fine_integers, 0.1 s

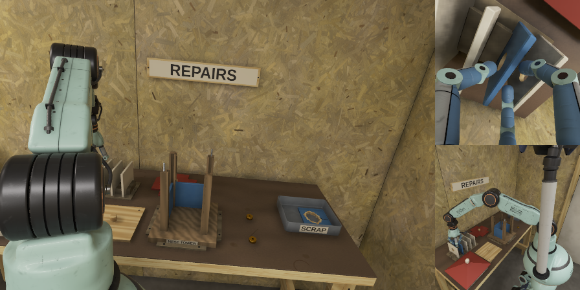R 572 266 108, 0 0 -100, -1 100 0, 34, tips 0 -25 147, 22 13 146, -22 13 146. Base. Camera -339 -224 610, 93 -1 -37, 3 -100 9
57224,26556,10761,-89,31404,75,3398,0,-2465,14657,2185,1264,14626,-2166,1264,14639,0,0,0

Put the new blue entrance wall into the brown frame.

57217,26559,10747,-89,31402,76,2545,0,-1965,14657,1785,1064,14626,-1766,1064,14639,6,0,0
